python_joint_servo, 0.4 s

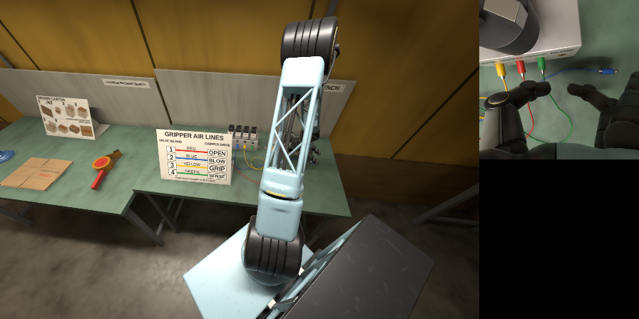R joints 49 39 -18 118 80 16 10, 376 -589 909, 24 -27 -93, -84 -55 -6, 27, tips 0 -26 158, 30 125 157, 0 24 160, -30 124 158. Torso joints 560. Base. Camera 1 154 1709, 52 -41 -75, -62 -78 0
arm.servo_j([0.863, 0.682, -0.312, 2.057, 1.394, 0.281, 0.169])
arm.gripper.move(0.027)
arm.move_thumb(0.000, -0.026, 0.158)
arm.move_index(0.030, 0.125, 0.157)
arm.move_middle(0.000, 0.024, 0.160)
arm.move_ring(-0.030, 0.124, 0.158)
torso.move(0.560)
base.move(0.000, 0.000, 0.000)

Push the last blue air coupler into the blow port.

arm.servo_j([0.734, 0.699, -0.428, 2.073, 1.415, 0.122, 0.476])
arm.gripper.move(0.030)
arm.move_thumb(0.000, -0.027, 0.158)
arm.move_middle(0.000, 0.025, 0.160)
arm.move_ring(-0.030, 0.124, 0.157)
